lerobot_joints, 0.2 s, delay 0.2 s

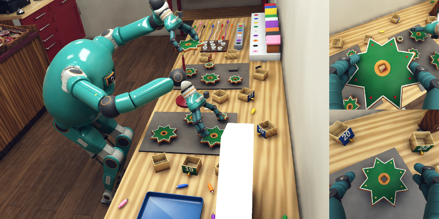R joints 100 63 -45 69 -133 81 -44, 764 -396 84, 58 -30 -75, -40 -92 6, 111, tips 0 -65 145, 12 64 147, -12 64 147. L joints 132 34 -47 76 -112 94 -53, 625 -64 291, 59 -28 -76, -48 -88 -4, 96, tips 0 57 145, 12 -53 147, -12 -61 146. Torso joints 347. Base. Camera 920 -1399 866, -27 79 -56, 96 23 -14
{"right_j1.pos": 99.6, "right_j2.pos": 62.9, "right_j3.pos": -45.2, "right_j4.pos": 68.7, "right_j5.pos": -133.0, "right_j6.pos": 80.8, "right_j7.pos": -44.2, "right_grip.pos": 88, "right_thumb_x.pos": 0.0, "right_thumb_y.pos": -64.8, "right_thumb_z.pos": 145.4, "right_index_x.pos": 11.5, "right_index_y.pos": 63.5, "right_index_z.pos": 146.8, "right_middle_x.pos": -11.5, "right_middle_y.pos": 63.5, "right_middle_z.pos": 146.8, "left_j1.pos": 132.3, "left_j2.pos": 34.1, "left_j3.pos": -47.5, "left_j4.pos": 75.7, "left_j5.pos": -112.3, "left_j6.pos": 94.3, "left_j7.pos": -52.6, "left_grip.pos": 76, "left_thumb_x.pos": 0.0, "left_thumb_y.pos": 56.8, "left_thumb_z.pos": 145.4, "left_index_x.pos": 11.5, "left_index_y.pos": -52.8, "left_index_z.pos": 146.6, "left_middle_x.pos": -11.5, "left_middle_y.pos": -60.7, "left_middle_z.pos": 146.2, "t1.pos": 347.0, "forward.pos": 0.0, "left.pos": 0.0, "turn_left.pos": 0.0}

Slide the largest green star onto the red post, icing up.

{"right_j1.pos": 99.6, "right_j2.pos": 62.9, "right_j3.pos": -45.2, "right_j4.pos": 68.7, "right_j5.pos": -133.0, "right_j6.pos": 80.8, "right_j7.pos": -44.2, "right_grip.pos": 88, "right_thumb_x.pos": 0.0, "right_thumb_y.pos": -65.0, "right_thumb_z.pos": 145.3, "right_index_x.pos": 11.5, "right_index_y.pos": 63.6, "right_index_z.pos": 146.0, "right_middle_x.pos": -11.5, "right_middle_y.pos": 63.6, "right_middle_z.pos": 146.0, "left_j1.pos": 133.9, "left_j2.pos": 30.2, "left_j3.pos": -48.7, "left_j4.pos": 76.6, "left_j5.pos": -113.1, "left_j6.pos": 95.0, "left_j7.pos": -47.7, "left_grip.pos": 66, "left_thumb_x.pos": 0.0, "left_thumb_y.pos": 50.9, "left_thumb_z.pos": 146.1, "left_index_x.pos": 11.5, "left_index_y.pos": -52.8, "left_index_z.pos": 147.3, "left_middle_x.pos": -11.5, "left_middle_y.pos": -50.1, "left_middle_z.pos": 147.9, "t1.pos": 347.0, "forward.pos": -0.1, "left.pos": -0.2, "turn_left.pos": 0.0}
